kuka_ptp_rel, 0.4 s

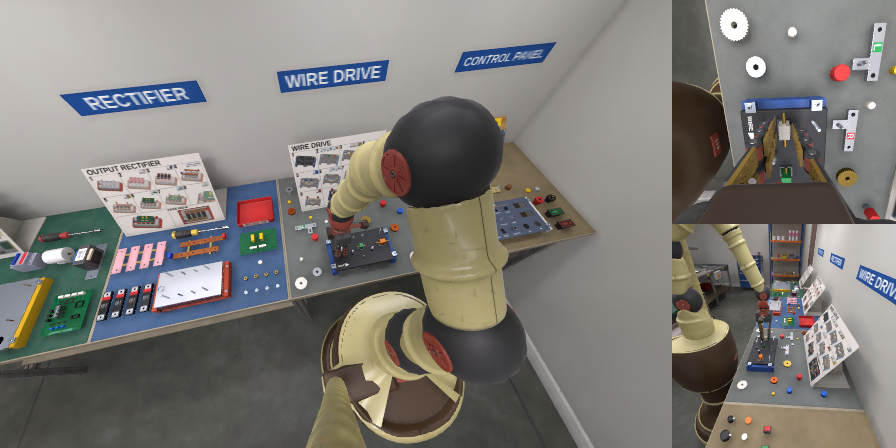R joints -12 -1 36 121 0 24 -77, 389 78 929, 0 0 -100, 100 -1 0, 25. Torso joints 254. Base. Camera 41 177 1730, 50 -12 -86, -23 -97 0

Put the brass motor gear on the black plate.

PTP_REL {A1 0.46, A2 -1.91, A3 -1.60, A4 0.63, A5 0.94, A6 2.71, A7 -1.04}
GRIP(25.1)
